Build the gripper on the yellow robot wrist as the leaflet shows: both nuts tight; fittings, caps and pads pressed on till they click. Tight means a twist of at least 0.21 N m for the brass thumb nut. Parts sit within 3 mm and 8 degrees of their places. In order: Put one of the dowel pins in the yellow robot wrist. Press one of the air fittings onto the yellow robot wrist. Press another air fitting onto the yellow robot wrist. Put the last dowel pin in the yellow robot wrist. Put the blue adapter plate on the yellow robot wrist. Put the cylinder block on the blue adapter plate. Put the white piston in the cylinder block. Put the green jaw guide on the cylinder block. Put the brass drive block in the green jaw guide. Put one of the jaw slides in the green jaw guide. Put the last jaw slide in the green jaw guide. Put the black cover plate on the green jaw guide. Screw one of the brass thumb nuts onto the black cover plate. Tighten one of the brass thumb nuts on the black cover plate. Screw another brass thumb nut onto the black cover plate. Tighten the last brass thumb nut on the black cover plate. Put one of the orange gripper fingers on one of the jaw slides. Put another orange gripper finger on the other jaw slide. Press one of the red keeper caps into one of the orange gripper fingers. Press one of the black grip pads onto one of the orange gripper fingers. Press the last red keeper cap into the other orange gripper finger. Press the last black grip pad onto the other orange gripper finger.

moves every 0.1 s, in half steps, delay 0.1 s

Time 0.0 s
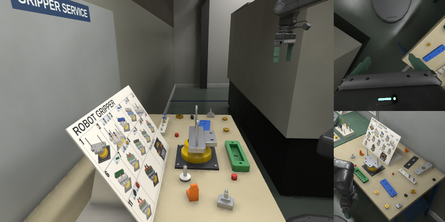C518 R640527510500600500419500442110e677434432

hold
R500494500
R500482500e500484500
R501468499e500466500
R501456499e501458499
R501450499e503460497
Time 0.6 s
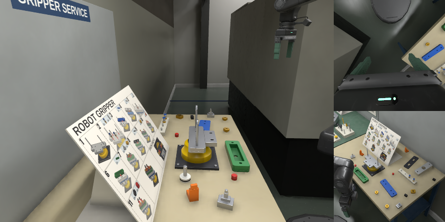C518 R640522510500600500419500442110e677430432

R500454500e501460499
R500460500e500460500
R500460500e500460500
R500462497e500460500
R500462497e500460500
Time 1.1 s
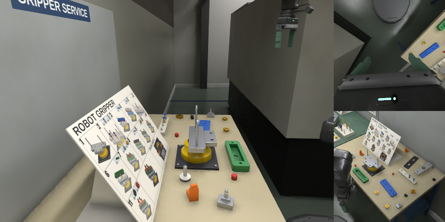C518 R640509510500600500419500442110e678419432

R501464499e499460501
R500474500e496462504
R500490500
hold
hold
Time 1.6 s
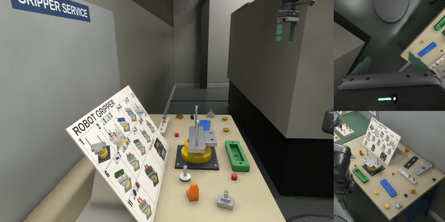C518 R640503510500600500419500442110e677410433

hold
hold
B501501500
B506504500
B515511500
B525519500
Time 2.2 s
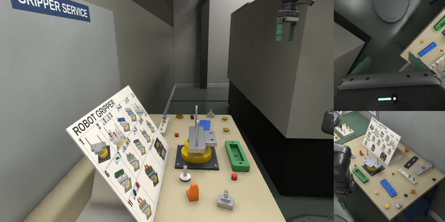C518 R639503510500600500419500442110e676410433

B533526500
B540531500
B546534500
B549537500
B550538500
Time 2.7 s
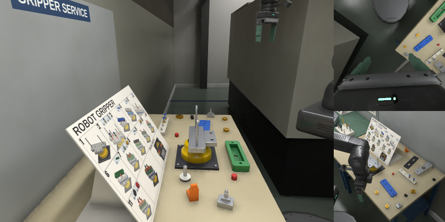C518 R616503517500600500419500442110e653410440

B549537500
B546535501
B541531501
B534526500
B526520500
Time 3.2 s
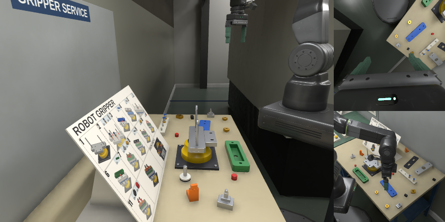C518 R584503527500600500419500441110e622410450

B517513500
hold
hold
hold
hold
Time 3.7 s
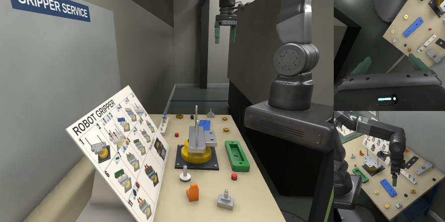C518 R575503529500600500419500441110e612410452

hold
hold
hold
R490510493500500500460
R476524488500502500460
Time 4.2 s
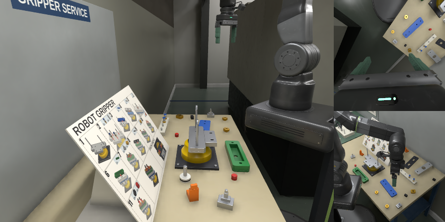C518 R575503530500600500419500441110e612410452

R458542480500502500460
R444556472500502500500
R435564467500504500460
R431570466501504501460
R429572464501504501475
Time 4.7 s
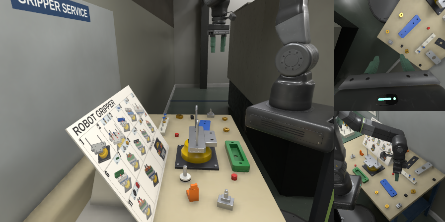C518 R562516524501600500418501443049e606411457

R429572464499504501500
R428572466499504501500
R428572466500506503500
R429570464
R429570464500504500500
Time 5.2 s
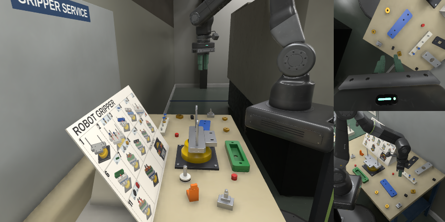C518 R542536514501600500415501447024e589415464

R428572466500506500500
R428572466500506503500
R431570466500504503500
R431570466500504503500
R428572466500504503500
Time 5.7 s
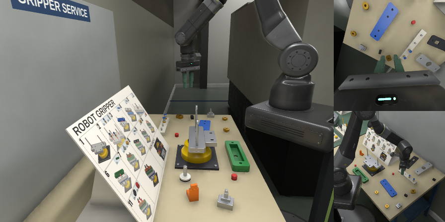C518 R522556504501600500413501451024e566425467

R428572466499504501500
R431570466500504500500
R431570466501504501500
R432568467500504503500
R440566471500504503500
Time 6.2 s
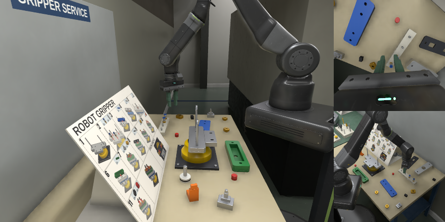C518 R502577495501600500411501454024e544441466

R457554479
R474540487499502501500
R490520493
R499506499
hold
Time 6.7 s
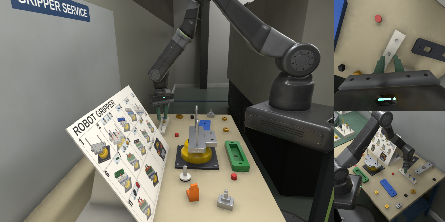C518 R491590490500600500410500457024e533453464

R503498500
hold
hold
R504496498
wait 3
R503508500
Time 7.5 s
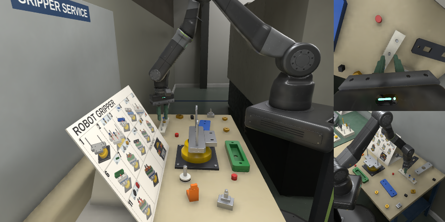C518 R491590490500600500410500457024e533453464

R503520500
R503526500
R503528500
R503526500
R503520500
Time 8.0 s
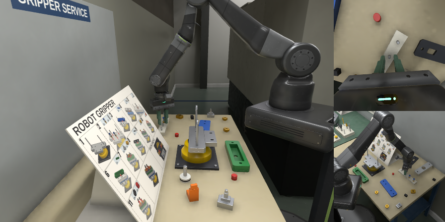C518 R491597490500600500410500457024e530457464

R503510500
hold
hold
R503498500500500500476
hold
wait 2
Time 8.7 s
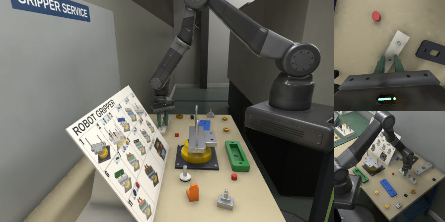C518 R491599490500600500410500457024e529459465

hold
hold
hold
hold
R503482500
R504466496
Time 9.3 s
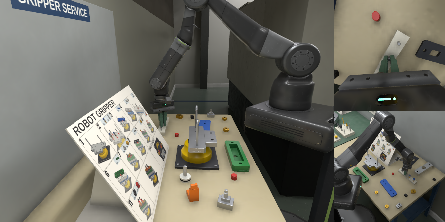C518 R491599490500600500410500457007e529459465

R512456473500502500500
R522454447500504500500
R530456427500504500500
R535462415500506500500
R537466411500506500500
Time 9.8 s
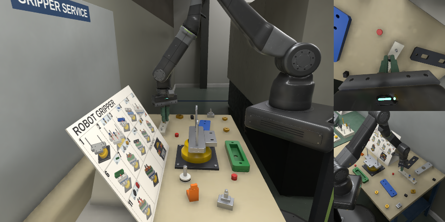C518 R495588479500600500409500459007e535449457

R538466410500506500500
R538468410500508500500
R538468410500508500500
R537468411499508499500
R537468411497508500500
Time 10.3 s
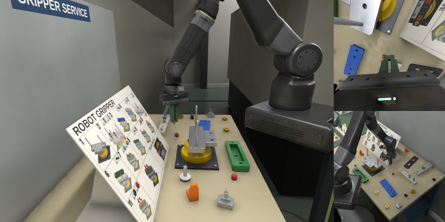C518 R505579454500600501406500465007e545438440

R538468410497506500500
R538470410500506500500
R538474410500508500500
R538480410499508499500
R537494414499506499500
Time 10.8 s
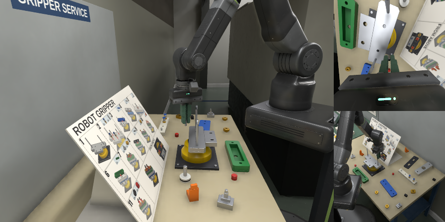C518 R515571429500600501404500472007e558430425

R531510423497504500500
R521524448
R512532476
R504522493500502500500
hold
